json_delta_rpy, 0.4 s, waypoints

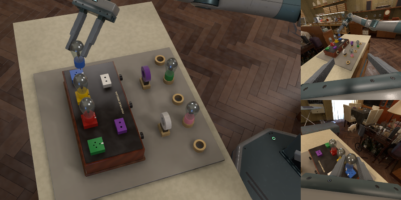R 843 -543 223, 69 45 -56, 55 -84 -1, 41. L 485 29 303, 29 -86 -42, -95 -32 0, 128. Camera 1045 123 949, -34 -46 -82, -86 51 8

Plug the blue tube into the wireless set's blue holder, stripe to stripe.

{"right": {"position": {"x": 11.3, "y": -8.0, "z": -5.5}, "rotation": {"roll": -0.9, "pitch": 0.0, "yaw": 0.0}, "grip": 0.25}, "left": {"position": {"x": -0.6, "y": 0.0, "z": 0.2}, "rotation": {"roll": -0.1, "pitch": -0.1, "yaw": -0.1}}}
